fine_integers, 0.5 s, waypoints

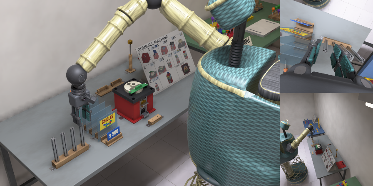R 620 260 196, 0 0 -100, 15 99 0, 40. Base. Camera -346 1159 1191, 48 -68 -55, -81 -58 0
61961,25983,19633,-2297,-31312,62,4005,0,0,0

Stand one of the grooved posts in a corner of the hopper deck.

62008,26040,15338,-2299,-31311,62,2680,9,1,1
